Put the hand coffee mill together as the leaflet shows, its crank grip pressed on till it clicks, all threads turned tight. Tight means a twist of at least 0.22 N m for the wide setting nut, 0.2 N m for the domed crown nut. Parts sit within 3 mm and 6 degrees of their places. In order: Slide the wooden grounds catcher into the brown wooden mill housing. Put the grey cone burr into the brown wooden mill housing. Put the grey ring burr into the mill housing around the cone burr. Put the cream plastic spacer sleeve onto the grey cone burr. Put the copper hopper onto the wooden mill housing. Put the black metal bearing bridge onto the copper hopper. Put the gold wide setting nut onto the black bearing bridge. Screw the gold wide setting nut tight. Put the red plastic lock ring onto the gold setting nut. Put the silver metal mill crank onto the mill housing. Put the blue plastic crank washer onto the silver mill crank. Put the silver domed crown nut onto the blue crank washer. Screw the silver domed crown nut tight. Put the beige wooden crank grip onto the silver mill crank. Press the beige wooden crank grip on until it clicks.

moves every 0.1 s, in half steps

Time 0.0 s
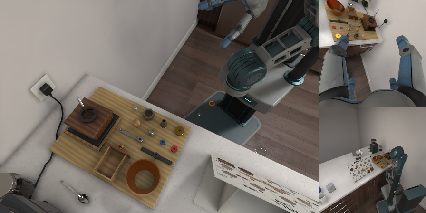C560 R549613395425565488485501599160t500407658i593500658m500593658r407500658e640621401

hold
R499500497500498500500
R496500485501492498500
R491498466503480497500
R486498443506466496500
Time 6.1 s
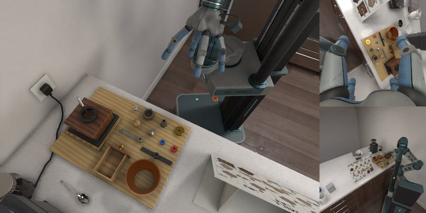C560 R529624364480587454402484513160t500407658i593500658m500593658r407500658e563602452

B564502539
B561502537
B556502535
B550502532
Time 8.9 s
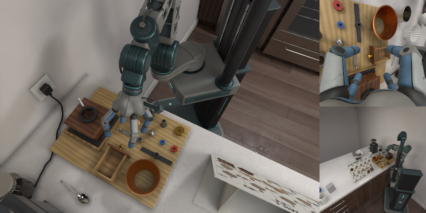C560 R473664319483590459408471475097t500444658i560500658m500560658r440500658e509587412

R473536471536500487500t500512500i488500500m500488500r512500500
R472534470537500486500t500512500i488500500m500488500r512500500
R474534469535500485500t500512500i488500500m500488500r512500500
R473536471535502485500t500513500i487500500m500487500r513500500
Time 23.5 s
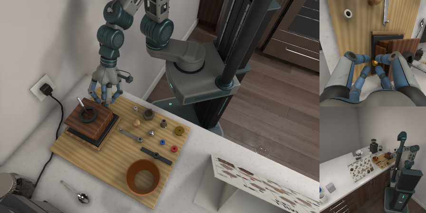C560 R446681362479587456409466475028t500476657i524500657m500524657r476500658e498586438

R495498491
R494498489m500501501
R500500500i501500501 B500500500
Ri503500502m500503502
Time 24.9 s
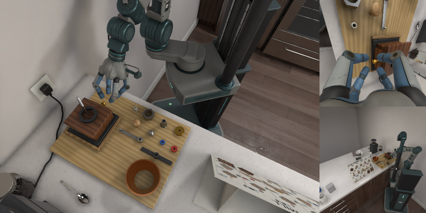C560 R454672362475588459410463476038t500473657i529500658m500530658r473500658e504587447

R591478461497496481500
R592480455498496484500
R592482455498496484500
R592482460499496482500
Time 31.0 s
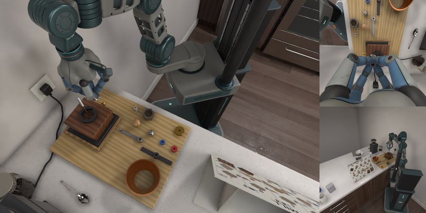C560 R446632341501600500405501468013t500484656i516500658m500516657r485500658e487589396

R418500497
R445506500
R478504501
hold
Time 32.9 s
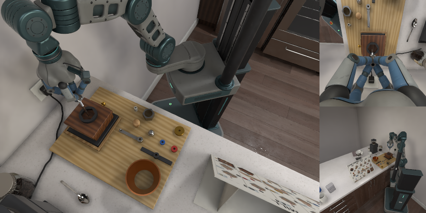C560 R434634340500600500405500468013t500484656i516500658m500516657r485500658e480593391

R503498499
hold
Rt500509496i480501489r519501490
R500500500
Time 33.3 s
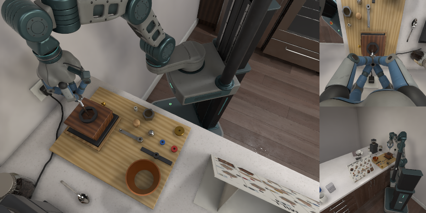C560 R435634340500600500405500468013t500484657i516500658m500516657r485500658e480593391

hold
R500512500
R500538500
R500558500
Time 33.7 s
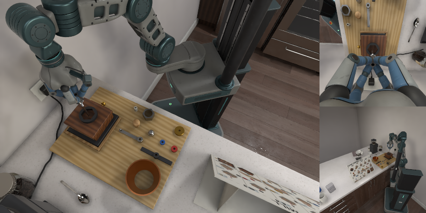C560 R434639340500600500405500468013t500484657i516500658m500516657r485500658e481592392

R500566500
R501566498
R503566499
R503566499
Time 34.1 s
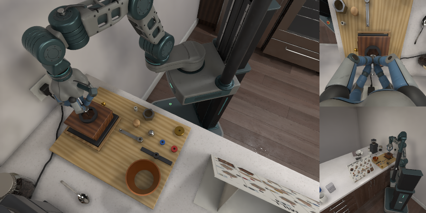C560 R435654340500600500405500468013t500484657i516500657m500516657r485500658e481592395

R501566498
R501558498
R503540499
R503520499
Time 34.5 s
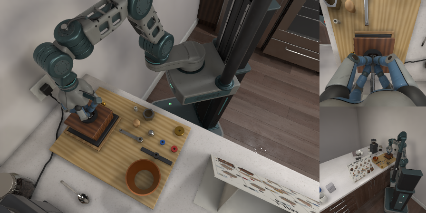C560 R435664340500600500405500468013t500484657i516500657m500516657r485500658e481592395

R501508498
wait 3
Rt500505498i489501495m500490495r511501495
Rt500501500i499500500m500499500r501500500
Rt500498500i502500500m500502500r498500500
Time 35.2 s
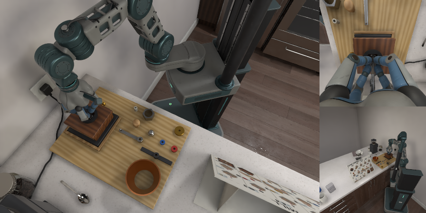C560 R435665340500600500405500468015t500483657i517500658m500517658r483500659e481592395

Rt500496500i504500500m500504500r496500500
Rt500491500i509500499m500508499r490500499
Rm500508499r490500498
Rt500496500i505500500m500505500r494500499
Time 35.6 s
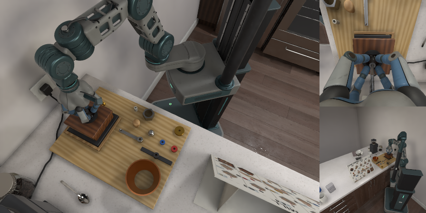C560 R435665340500600500405500468031t500475657i525500657m500524657r474500657e481592395

Rt500499500
Rr501500500
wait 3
R500460500t500495500i505500500m500505500r495500500
R500420500t500485500i515500500m500515500r485500500
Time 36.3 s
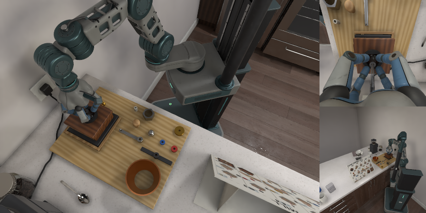C560 R435662340500600500405500468034t500474657i526500658m500526657r473500657e481592395

R500400500e500500500
R502404501e501500492
R514410504497500501500
R533420504497500503500
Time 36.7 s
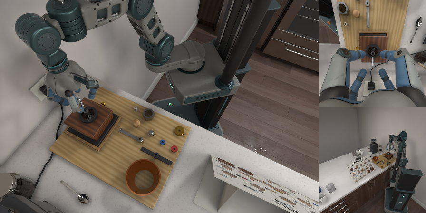C560 R435642340499600499405499468061t500460657i540500658m500540657r460500657e482591395

R567450512490500507500
R587484521484500511500
R586508523483500510500e550482601
R572516516484500506500e525494592
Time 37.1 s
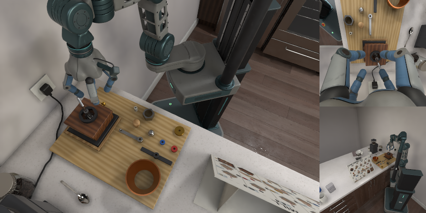C560 R451637343492599489406489469062t500460657i540500658m500540657r459500657e494586409

R561522511485500504500e519498581
R563540510483500504500
R566566514481500505500
R559584515479498504500
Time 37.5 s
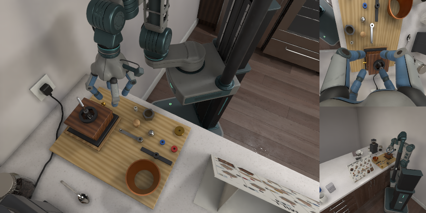C560 R462644345489597479406483470062t500460657i540500658m500540657r459500657e499586427

R555592513477498503500
R553592513478498499500
R552586512484500497500
R548572510501500494500
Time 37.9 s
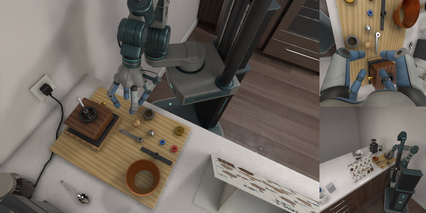C560 R475665348487592464407476473062t500460657i540500658m500540657r459500657e501588440

R543556506520498489500
R540548502532498486500
R540544502536500487500
R541544505535500489500
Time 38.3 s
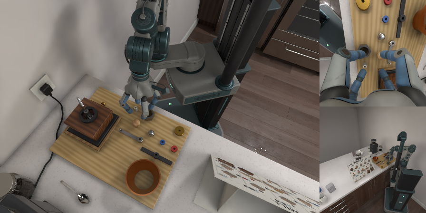C560 R485676349495598482405490470062t500460657i540500658m500540657r459500657e499587428

R541542505535500489500
R529530504526500492500
R513514501512500497500
hold
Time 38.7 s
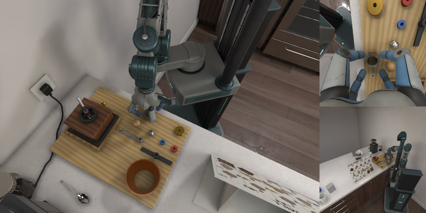C560 R491682350500600500405500469062t500460657i540500658m500540657r459500657e498586416

hold
hold
R500510500
R497520501
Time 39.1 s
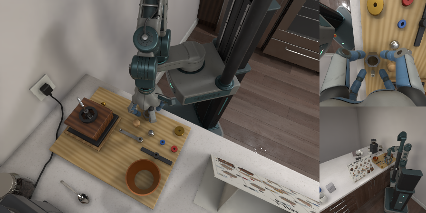C560 R491683351500600500405500469062t500460657i540500658m500540657r459500657e498586415

R497524501
R500522500
R500514500
hold
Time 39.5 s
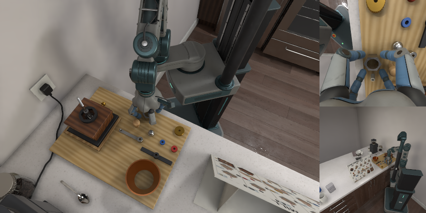C560 R491687351500600500405500469062t500460657i540500658m500540657r459500657e498586413

hold
hold
Rt500504500i495500500m500495500r505500500
hold
Rt500504500i495500500m500495500
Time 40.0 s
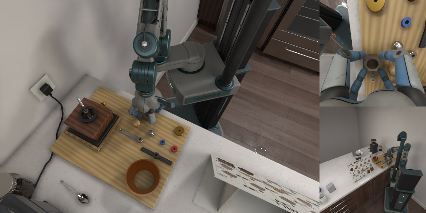C560 R490687351500600500405500469056t500463657i537500658m500537657r462500657e498586413

Rt500504500i495500500m500495500r505500500
Rt500504500i495500500m500495500
Rt500504500i495500500m500495500r504500500
Rt500504500i495500500m500495500r504500500
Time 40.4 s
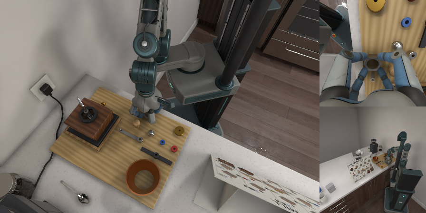C560 R490687351500600500405500469045t500468657i531500658m500531658r467500657e498586413

Rt500504500i494500500m500495500r504500500
Rt500501500i498500499m500498499r501500500
Rt500503498i493500497m500493497r506500498
Rt500507497i488500495m500488495r512500496
Rt500509496i485500494m500485494r514500494
Rt500508497
Rr513500495
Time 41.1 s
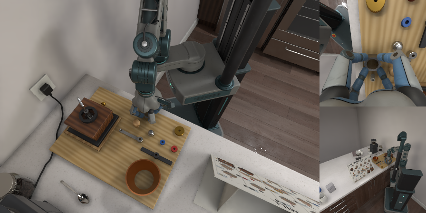C560 R490687351500600500405500469041t500470657i530500657m500530657r470500657e498586413

hold
hold
R496458498
R486416498
R463400495
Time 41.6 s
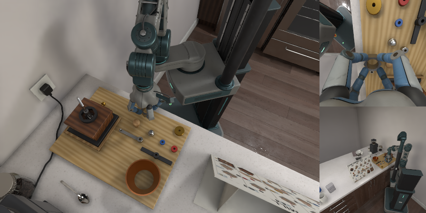C560 R488676350500600500405500469041t500470657i530500657m500530657r470500657e498586417

R439408489500498500500
R424416484
R420418484
R417418485
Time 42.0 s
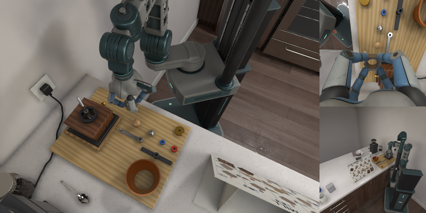C560 R475661348501600500405500468041t500470657i530500657m500530657r470500657e497586416

R417420485
R418420484
R418420484
R416420483
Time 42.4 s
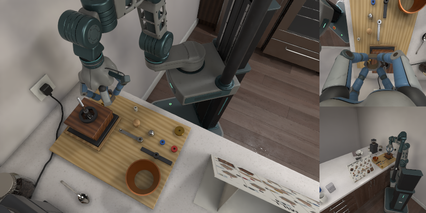C560 R455642344500600500405500468041t500470657i530500657m500530657r470500657e492587407

R416426483
R406452481
R401486483
R431534487
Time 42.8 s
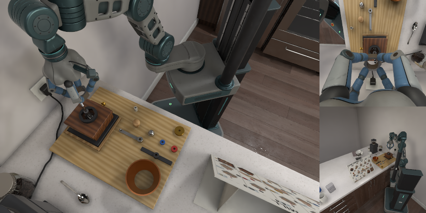C560 R436635340501600500405501468041t500470657i530500657m500530657r470500657e482592394

R472572494
R495588502
R499592502e514488513
R498594499e513490506
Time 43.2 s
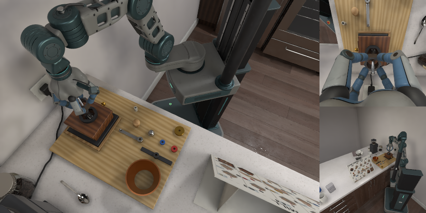C560 R434654340500600500405500468041t500470657i530500657m500530657r470500657e481592395

R503586497
R502552501
hold
R500500500
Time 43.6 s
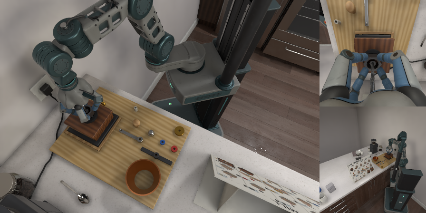C560 R435663340500600500405500468041t500470657i530500657m500530657r470500657e481591395

hold
hold
R499500502
R497502501
R497506501
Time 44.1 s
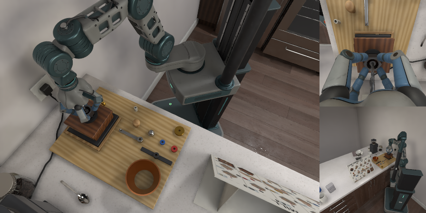C560 R434664340500600500405500468041t500470657i530500657m500530657r470500657e481592395

R497508501500502500500
R499508502
R502508501
R502508501
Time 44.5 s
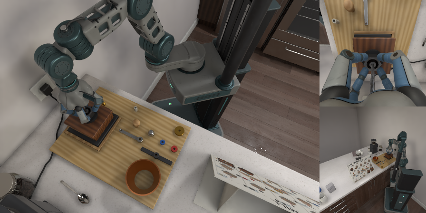C560 R434666340500600500405500469041t500470657i530500657m500530657r470500657e481592395

R500508500
R500506500
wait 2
Rt500505498i489500496m500490496r510500496
Rt500502500i496500499m500497499r503500499
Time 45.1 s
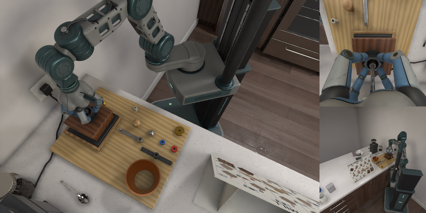C560 R434667340500600500405500469041t500469657i530500657m500530657r470500657e481592395

Rt500499500i501500500m500501500r499500500
Rt500497500i503500500m500503500r497500500
Rt500495500i505500500m500505500r495500500
Rt500493500i508500500m500508500r493500500
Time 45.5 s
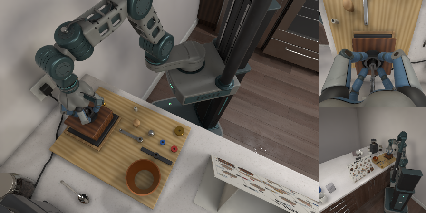C560 R434666340500600500405500469048t500466657i533500658m500533657r466500657e481592395

R500502500t500495500m500506500r495500500
hold
hold
hold
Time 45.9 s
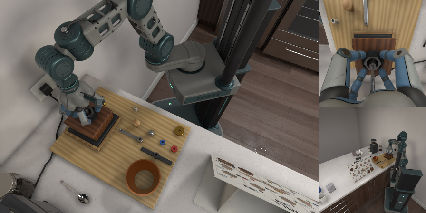C560 R434667340500600500405500469058t500461657i539500658m500539657r461500657e481592395

R500462500t500505500i493500499m500494500r505500500
R500422500t500511500i487500499m500488500r511500500
R500402500i487500500m500488500r511500500
R499404502t500500501i498500499m500498499r502500499
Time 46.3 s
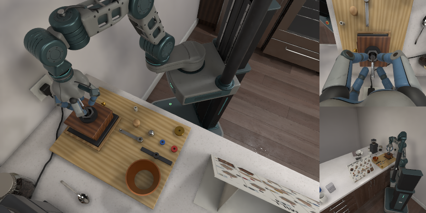C560 R435654340500600500405500468040t500470657i529500657m500529658r470500657e482591395

R503406503t500503499i494500498m500493498r507500498
R515412506499500502500t500501500i498500500m500498500r501500500
R547440516491502505500t500505499i493500499m500493499r506500499
R575474533484506511500t500506498i490500497m500491497r509500497
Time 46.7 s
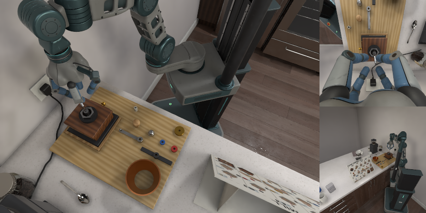C560 R441636343497600495405496470032t500473657i524500656m500524656r475500656e486589397

R575498537484506511500t500502501i500500501m500500501r501500501e556478607
R557508529487504510500t500500501i499500500m500499500r501500500e526490599
R544514519487504505500i505500502m500505502r496500502e518496582
R549518517487502505500
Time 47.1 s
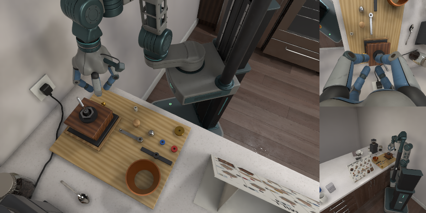C560 R451638348490599487404487474029t500474657i522500656m500522656r477500656e495586417

R548544519482504505500
R542576518477506507500r499500501
R532596516474506508500
R526602511477504507500
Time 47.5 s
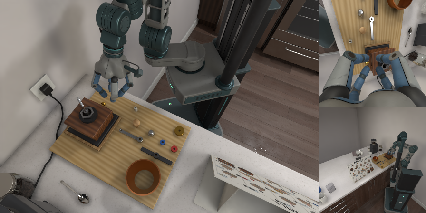C560 R461655351482594471405476480032t500474657i525500657m500525657r474500657e502587434

R524596510484504502500
R527586512
R532568512508502491500
R533554510522500484500
